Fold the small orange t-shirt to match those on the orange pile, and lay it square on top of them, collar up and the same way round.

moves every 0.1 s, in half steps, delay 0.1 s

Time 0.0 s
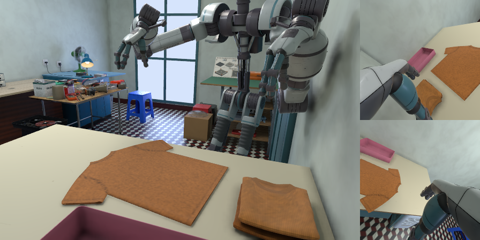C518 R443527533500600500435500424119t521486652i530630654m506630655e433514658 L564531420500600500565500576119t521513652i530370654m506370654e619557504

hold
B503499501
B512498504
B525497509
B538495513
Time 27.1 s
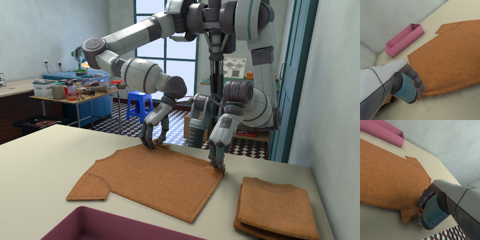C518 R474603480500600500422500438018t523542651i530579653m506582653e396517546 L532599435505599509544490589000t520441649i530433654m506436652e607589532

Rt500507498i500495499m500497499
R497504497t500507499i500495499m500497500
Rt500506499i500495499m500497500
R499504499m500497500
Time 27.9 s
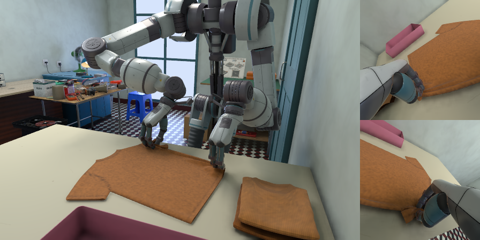C518 R473603479500600500422500438003t523550650i530572652m506575653e395517546 L532599435505599509544490589000t520441649i530433654m506436652e607589532

R496506498t500507498i499495499m500497500
R495506497t500507498i499494499
hold
R495506497t500509497i500494498m500498499
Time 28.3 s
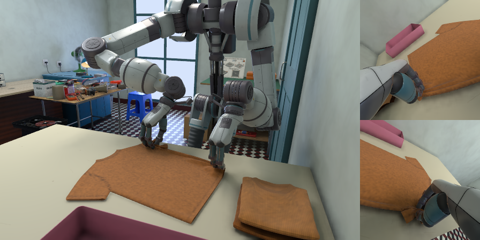C518 R472603479500600500422500438002t522550651i529571653m506573653e395517546 L532599435505599509544490589000t520441649i530433654m506436652e607589532

Ri500494498m500497499
R495504497
hold
R497506500
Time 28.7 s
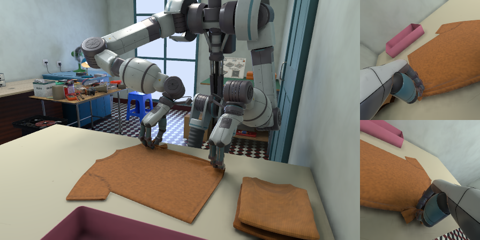C518 R472603479500600500422500438001t522549651i529571653m506571653e395517547 L532599435505599509544490589000t520441649i530433654m506436652e607589532

hold
Ri500494498
R499506499
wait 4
R499500499501498499500 L499500499501500499500
R497496497503496497500 L499500496
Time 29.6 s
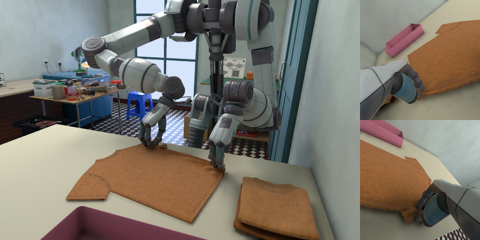C518 R471603478500600500422500438001t522549651i530571653m506571653e395517547 L532599435505599509544490589000t520441649i530433654m506436652e607589532

R495490494504492496500 L496498493504500499500
R496484493506490495500 L496498493504500499500
R495482491505490493500 L496498493506500498500
R494482490506490492500 L496498496506500498500
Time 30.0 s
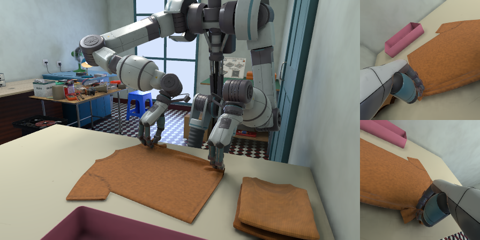C518 R471600477503600503425505434000t522550651i530571653m506571653e393514548 L531599434506599512544487589000t520441649i530433654m506436652e605589530

R491482487506490492500 L496498496506500498500
R491482484509488492500 L495498494506500498500
R491484484509486492500e487468503 L496498493506500498500
R490484480510484491500e487464503 L498496491507500496500
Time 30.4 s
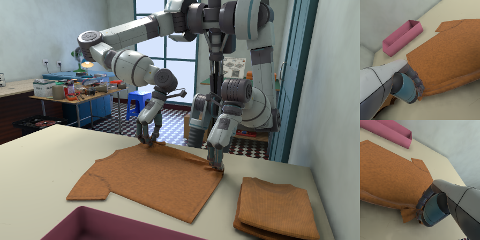C518 R470597475508599509431512428000t522550651i530571653m506571653e390509550 L530598433508598516544482588000t520441649i530433654m506436652e603589526

R490486480512482489500i500493498e487468503 L498498491507500496500
R489486475512480489500e489470502 L495498491506500498500
R487490477513480491500e492472500 L495500494506500498500
R486488472512482492500e495472497 L496496493504500496500
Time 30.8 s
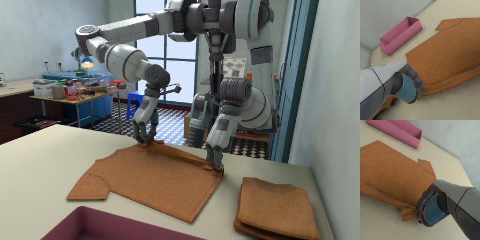C518 R468594471512598518442522421000t522550651i530570653m506571653e388503550 L530598431510597520543477587000t520441649i530433654m506436652e601588521

R487490474512484492500 L498496494504500496500
R489494475509484492500 L499500496506500498500
R489494478507486493500 L497500497
R488494481506488495500 L496498496503500500500
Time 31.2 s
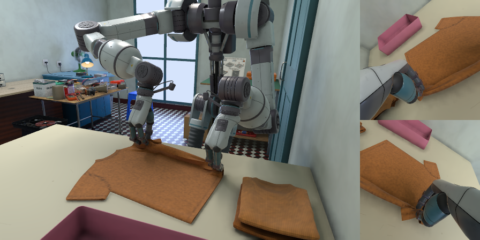C518 R465592466515595527454531417000t522550651i530570653m506571653e387498548 L529597430512596524543473586000t520441649i530433654m506436652e599588518

R494496487504492496500 L497498497501500499500
hold
hold
hold
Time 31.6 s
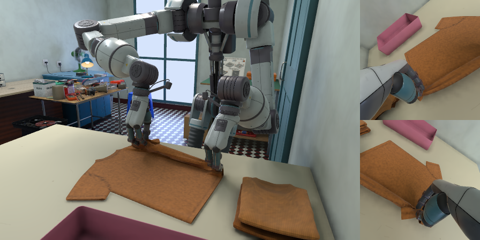C518 R464591464515594531458534416000t522550651i530570653m506571653e387497548 L529597430512596525543472586000t520441649i530433654m506436652e598587516

hold
hold
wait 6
R497500497506500498500 L499502499501500499500
R495500494513498494500 L499502496504500499500
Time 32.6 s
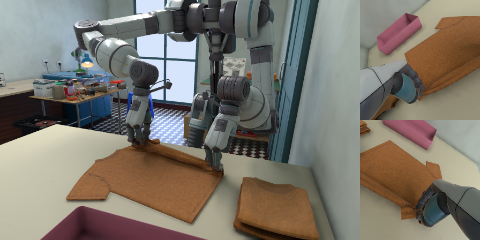C518 R464591464515594530458534416000t522550651i530570653m506571653e387497548 L529597430512596525543472586000t520441649i530433654m506436652e598587516

R492500488519496491500 L498502494506500498500
R492500485522496491500e511488474 L498502491506500498500
R492500485525496489500e515490468 L498502491507502496500
R491500484526496487500 L498500491507502496500
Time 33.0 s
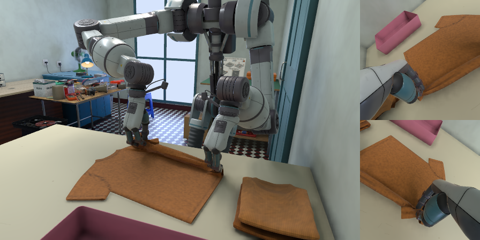C518 R463591463519589541462546420000t522550651i530570653m506571653e389495544 L529597429514595528542469585000t520441649i530432654m506436652e597587514

R491504484529496488500 L496502493507500496500
R490502482529494488500 L495502491507500496500
R491502484529494488500 L495502488507500496500
R491506484531494486500 L498502489509500495500
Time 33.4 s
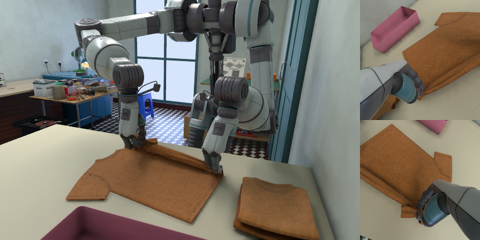C518 R462591460525577559469564429000t522550651i530570653m506571653e393496538 L528597428516593533542463583000t520441649i530432654m506436652e594586510

R493506483532494488500 L498502491509500495500
R493506483532494488500 L496502490510500496500
R491506484530494489500t501509498 L496504490510500496500
R494510487532494491500e547518450 L496502490507500496500
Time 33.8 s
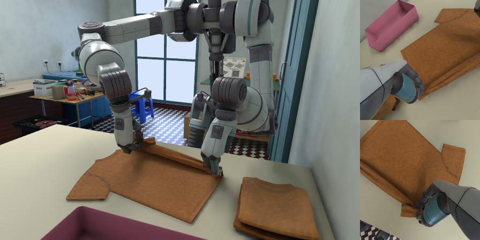C518 R460591457529560575478580444000t522550651i530570653m506570652e400500529 L527598426520590539541457580000t520441649i530432654m506436652e591585505

R494510487530494492500t501509497m500498500e551518449 L495500491507500496500
R495510488527494492500t501510497i500492498e551520452 L498502491507500496500
R495510488525496492500i500492497 L498500491506500498500
R496510490523496493500m500497499 L498502494506500498500
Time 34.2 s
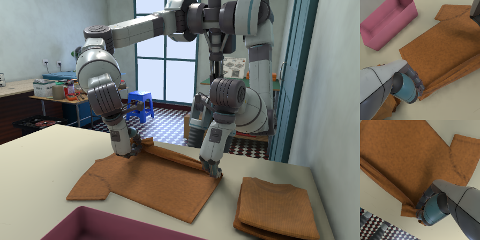C518 R459592455529541587486591462000t522551651i530571654m506570653e410504519 L527598424522587544539451578000t520440649i530432654m506436652e589583501

R495510491520496493500t501511496i499491497 L498502494506500498500
R496508493517496495500 L498500494504500496500
hold
R500500500504498499500
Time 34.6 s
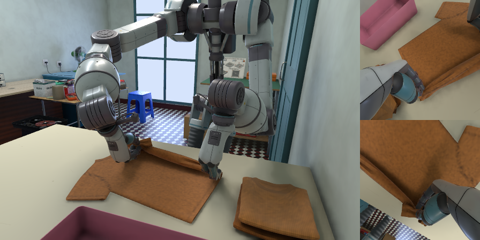C518 R458594454529526592492597475000t522551652i530570654m506569653e419509512 L526598423524585547538447576000t520440649i530432654m506436652e587582498

hold
hold
hold
hold
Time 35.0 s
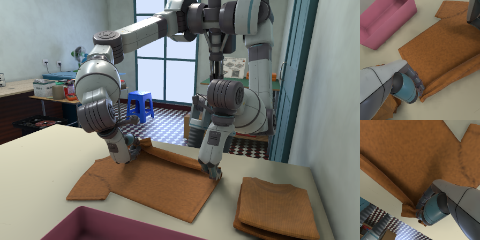C518 R458593454528524593493597477000t522551652i530570654m506569653e421509511 L526598423524585547538447576000t520440649i530432654m506436652e587582498

hold
hold
R500500500 L500500500
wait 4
Lt505478489m500506497
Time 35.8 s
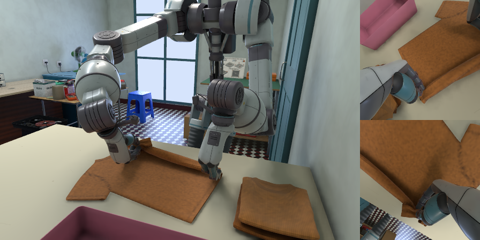C518 R458594454528524593493597477000t522551652i530570654m506569653e421509511 L526598423524585547538447576000t520440649i530432654m506436652e587582498

Lt504491496i499511495m500499500
Lt502512502i499496499m500489502
Lt501523504i500488501m500488502
Lt501523504m500488502
Lm500492501
Li500497500m500495501
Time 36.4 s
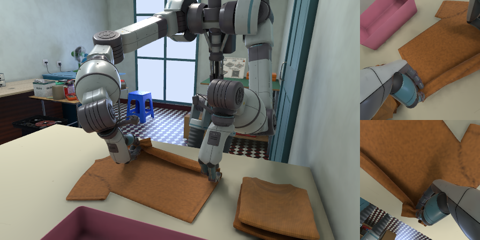C518 R458594454528524593493597477000t522551652i530570654m506569653e421509511 L526598423524585547538447576015t521459652i530423654m506424654e587582498

hold
hold
hold
L500498500499500501500t500503500i500497500m500497500
L500494503491500505500
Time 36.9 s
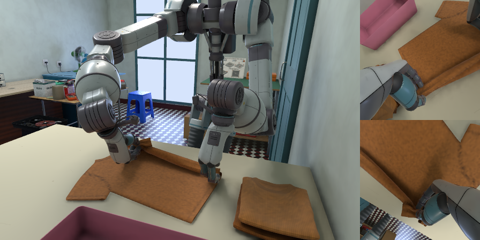C518 R458594454528524593493597477000t522551652i530570654m506569653e421509511 L526598423524585547538447576024t522464653i530420654m506420654e587582498

L501490504484500509500
L502486506482500510500
L504484507482500510500
L501486507481500509500
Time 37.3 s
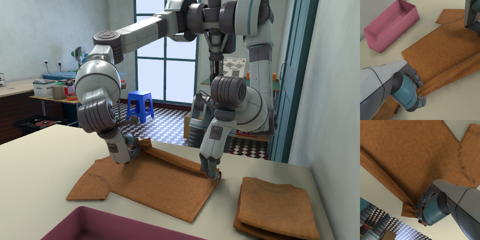C518 R458594454528524593493597477000t522551652i530570654m506569653e421509511 L526596423519590538541457581030t521467653i530417654m506417654e589584502

L501488507481500509500
L501488507482500510500
L502488506484498509500
hold
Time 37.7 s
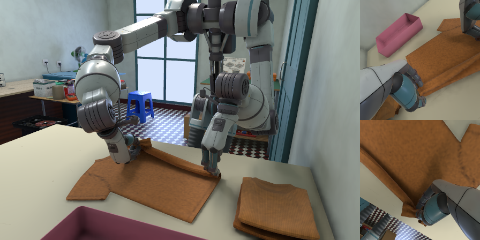C518 R458594454528524593493597477000t522551652i530570654m506569653e421509511 L526594424513596526543471585030t521467653i530417654m506417654e594586508

L500498500496500501500
hold
hold
hold
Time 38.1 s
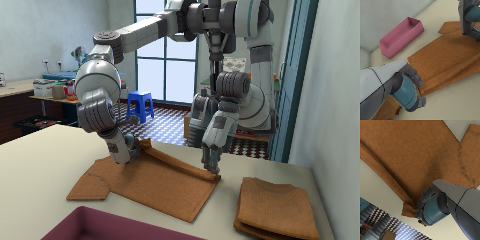C518 R458594454528524593493597477000t522551652i530570654m506569653e421509511 L526593424511597523543474586030t521467653i530417654m506417654e595586511

hold
hold
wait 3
L492498509491500505500t500501500i500499500m500499500
L485494519482500510500t500505500i500495500m500495500
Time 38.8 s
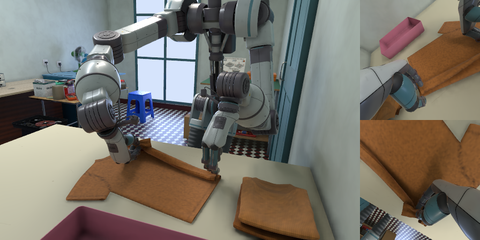C518 R458594454528524593493597477000t522551652i530570654m506569653e421509511 L526593424511597523543475587030t521467653i530417654m506417654e595586511

L479492527477500513500
L479492527474500513500
L479494527474500513500e539504553
L480496526475500511500e557498540
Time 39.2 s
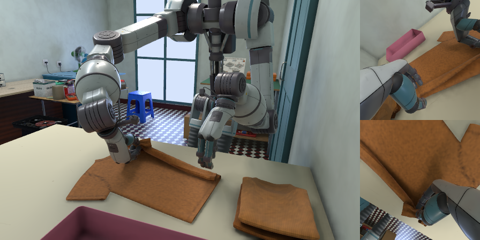C518 R458593454528524593493597477000t522551652i530570654m506569653e421509511 L522592428503600506545493589039t521472653i530412654m506412654e598589521

L480498523477500513500e550498541
L479500524477500513500
L477500526475500514500
L476498527474500513500
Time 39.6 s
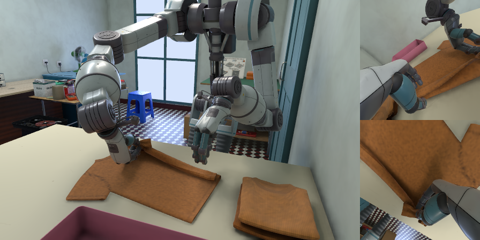C518 R458594454528524593493597477000t522551652i530570654m506569653e421509511 L517591432494599489544512589040t521472653i530412654m506412654e607589530

L477502528475500511500
L476504527475500511500e531494553
L476504527477502513500e543490537
L474504525478502511500e533492537
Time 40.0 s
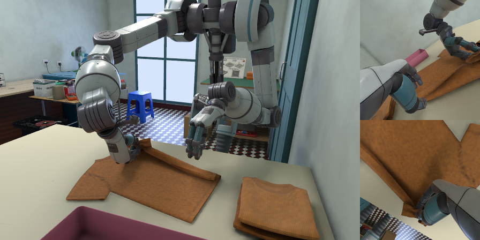C518 R457593454528524593493597477000t522551652i530570654m506569653e421509511 L512591437487595472542531585040t521472653i530412654m506412654e610589543

L470508529480500510500e520494541
L464508532480500510500e513494536
L461510532480500510500e504496544
L461514529481500512500e499498544
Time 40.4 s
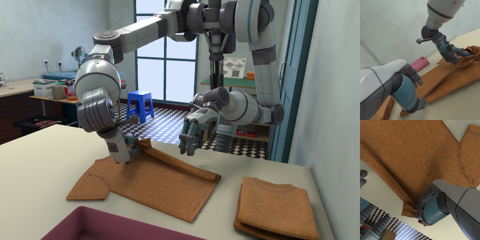C518 R457593454528524593493597477000t522551652i530570654m506569653e421509511 L505592442480589459540546579040t521472653i530412654m506412654e616587550

L463512525481500512500e499496535
L466512522480502510500e504496526
L472512517480502510500e504496520
L478512511481500509500e503498516
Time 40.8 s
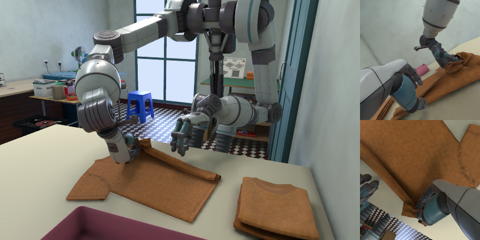C518 R458593454528524593493597477000t522551652i530570654m506569653e421509511 L498593447473580447536559572040t521472653i530412654m506412654e615587558

L482508500487500506500e501500499
L486504491493500504500e501502483
L486504481e496504474
L486502475
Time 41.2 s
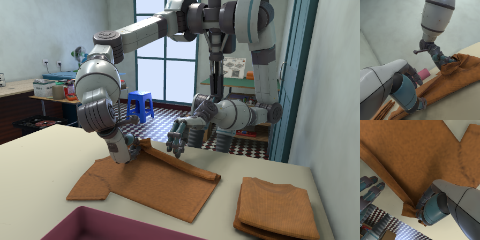C518 R458593454528524593493597477000t522551652i530570654m506569653e421509511 L494595446470575440534567567040t521472653i530412654m506412654e616587558

L483500469
L486502469
L490500480
hold
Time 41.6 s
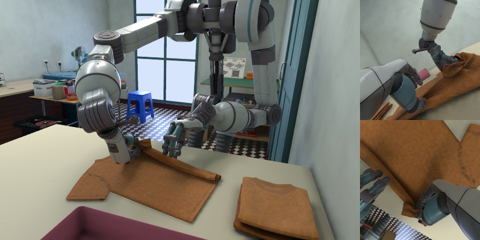C518 R458594454528524593493597477000t522551652i530570654m506569653e421509511 L491595441470575441534566567040t521472653i530412654m506412654e613588552

L500500500
hold
hold
L498502494499500501500
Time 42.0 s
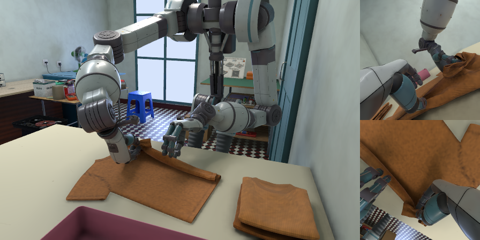C518 R458594454528524593493597477000t522551652i530570654m506569653e421509511 L491595440470575441534566567040t521472653i530412654m506412654e612588551

L492504488
L491504487
L492502488
L495502491
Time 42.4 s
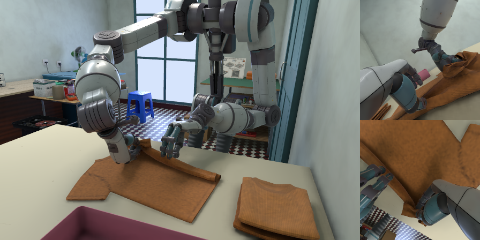C518 R458594454528524593493597477000t522551652i530570654m506569653e421509511 L489596438470574440533567566040t521472653i530412654m506412654e611588551

L499500493
L505500493
Ri500491497 L509500492
L515500490
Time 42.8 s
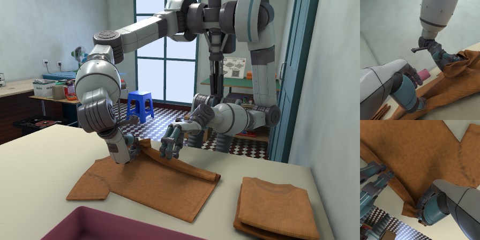C518 R458594454528524593493597477000t522551652i530570654m506569653e421509511 L489596437470574440533567566040t521472653i530412654m506412654e610589549

L519500486e522496486
Rm500497499 L525500483e528494483
L529500482e529492485
L535500482e533492489
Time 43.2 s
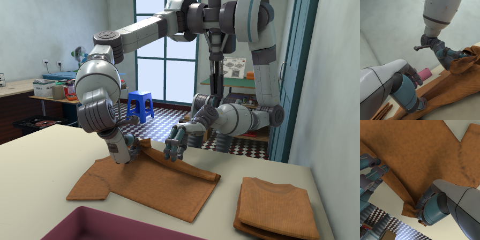C518 R458594454528524593493597477000t522551652i530570654m506569653e421509511 L494596434470574440533567566040t521472653i530412654m506412654e614588547

L536502484
L525502489
L509498495
hold
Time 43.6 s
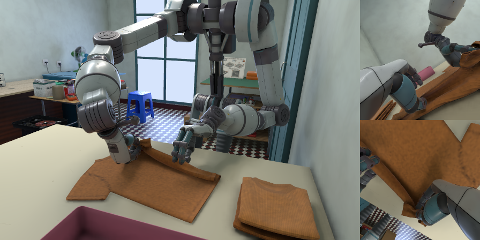C518 R458593454528524593493597477000t522551652i530570654m506569653e421510511 L500596431470574440533567566040t521472653i530412654m506412654e620586545

hold
hold
hold
hold
L507500496500498500500
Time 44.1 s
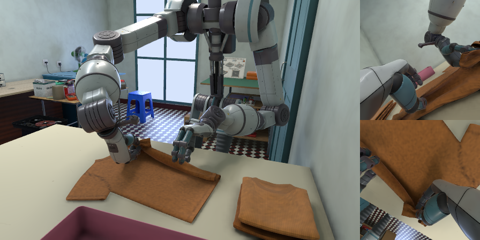C518 R458593454528524593493597477000t522551652i530570654m506569653e421509511 L499596431470574440533567566040t521472653i530412654m506412654e620586545

L513500494500494500500
L519500488500492500500
L522500489500490500500
L526500485500488500500
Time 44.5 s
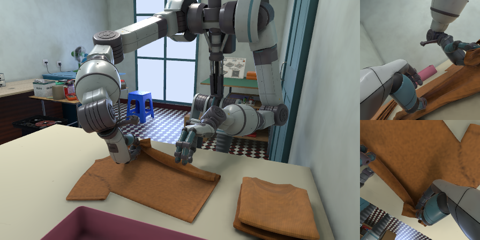C518 R458594454528524593493597477000t522551652i530570654m506569653e421509511 L502596429472574439530567568040t521472653i530412654m506412654e619587547

L526500485500488500500
L527500482500486500500e486504515
L529500482499486499500
L528500483499486499500
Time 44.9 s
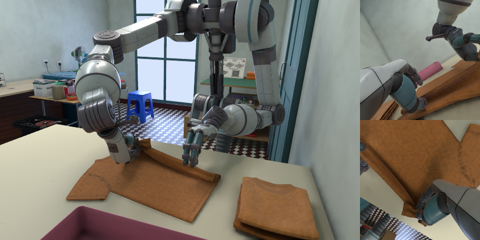C518 R458594454528524593493597477000t522551652i530570654m506569653e421509511 L508596426478574437524567570040t521472653i530412654m506412654e616587550

L528500483500486500500e497500500
L528500483500486500500e512496484
L529498482500486500500e511498485
L526500485500488500500
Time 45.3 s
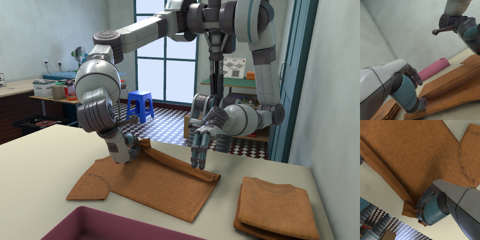C518 R457593454528524593493597477000t522551652i530570654m506569653e421509511 L514596422484574435518567572040t521472653i530412654m506412654e616587550

L523500487500490500500
L519498488499490499500
L516500491500492500500
L509502495500494500500
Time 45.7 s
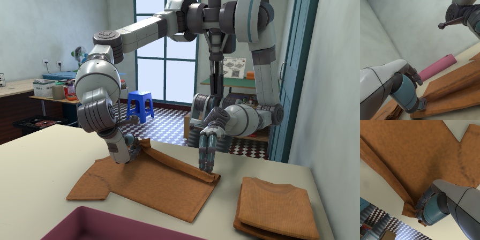C518 R457593454528524593493597477000t522551652i530570654m506569653e421509511 L519596420489574434512567573040t521472653i530412654m506412654e615587550

hold
hold
hold
hold
L501502499503502497500t500498500i500501500m500502500
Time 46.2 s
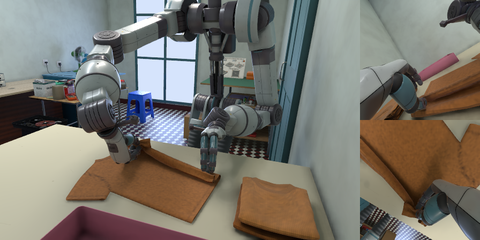C518 R458594454528524593493597477000t522551652i530570654m506569653e421509511 L520596419490574434511567573040t521472653i530412654m506412654e614588551

L501504499506504498500m500501500
L501504499509504498500t501493499i499504499m500502499
L501504501509504498500t500498500i500502500m500503500
L501502501507504499500t500497500i500504500m500505500
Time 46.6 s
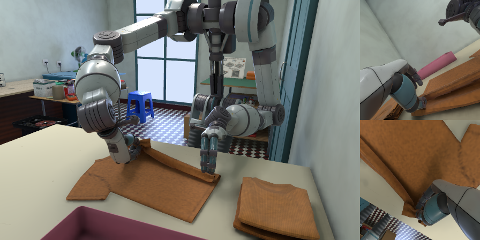C518 R458594454528524593493597477000t522551652i530570654m506569653e421509511 L520597419489577437514564576034t522468653i530414654m506414654e616587549

L501504501507504499500t499498501
L501504501507504499500i500504500m500505500
L501504501507504499500t500497500i500504500m500505500
L501504501507502499500t500496500i500504500m500505500
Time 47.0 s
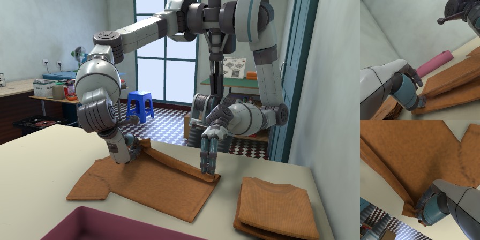C518 R458594454528524593493597477000t522551652i530570654m506569653e421509511 L520598420488580441516560578027t521466653i530418654m506419654e619586546

L501504501509502498500t500495500i500504500m500505500
L499504501509504498500i500504500m500505500
L499504501507504499500t500496500i500504500m500505500
L501502501507504499500t500495500i500504500m500504500
